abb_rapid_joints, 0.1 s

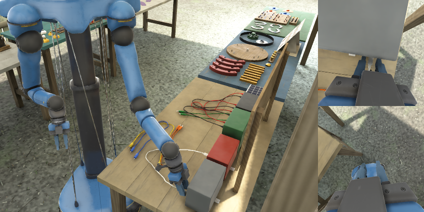R joints -28 -31 139 -11 -87 27, 309 -142 117, 40 0 -91, 0 -100 0, 30. L joints 12 31 61 -13 -73 35, 665 385 61, 27 28 -92, 71 -71 -1, 30. Torso joints 773. Base. Camera 1398 28 1079, -79 24 -57, 26 96 4
T_ROB_R: MoveAbsJ [-28.1,-31.1,139.4,-11.1,-87.1,26.6], vmax, fine, tool0;
T_ROB_R: g_MoveTo 30.0;
T_ROB_L: MoveAbsJ [11.6,30.7,61.1,-13.1,-73.1,35.0], vmax, fine, tool0;
T_ROB_L: g_MoveTo 30.4;
Set_torso [772.8];
Set_base [0.0,0.0,0.0];

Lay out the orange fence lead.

T_ROB_R: MoveAbsJ [-28.1,-31.2,139.4,-11.1,-87.0,26.6], vmax, fine, tool0;
T_ROB_L: MoveAbsJ [11.4,30.6,63.0,-13.1,-75.8,36.7], vmax, fine, tool0;
